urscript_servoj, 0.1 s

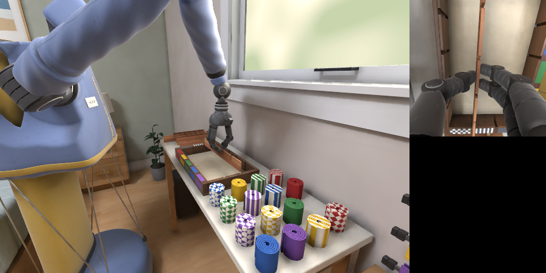R joints 120 22 -127 111 -61 20 -22, 695 -88 95, -5 -4 -100, -96 -27 6, 0, tips 0 -11 176, 15 10 177, -15 10 177. Torso joints 586. Base. Camera 530 -929 434, 11 94 -31, 99 -12 -3
servoj([2.0900, 0.3824, -2.2080, 1.9376, -1.0638, 0.3477, -0.3803])
rq_move(255)
set_thumb([0.000, -0.011, 0.176])
set_index([0.015, 0.010, 0.177])
set_middle([-0.015, 0.010, 0.177])
set_torso([0.586])
set_base([0.000, 0.000, 0.0000])

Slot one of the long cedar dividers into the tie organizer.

servoj([2.0858, 0.3792, -2.2086, 1.9387, -1.0632, 0.3384, -0.3763])
set_thumb([0.000, 0.011, 0.164])
set_index([0.015, -0.008, 0.169])
set_middle([-0.015, -0.007, 0.169])
set_base([0.000, 0.000, -0.0001])
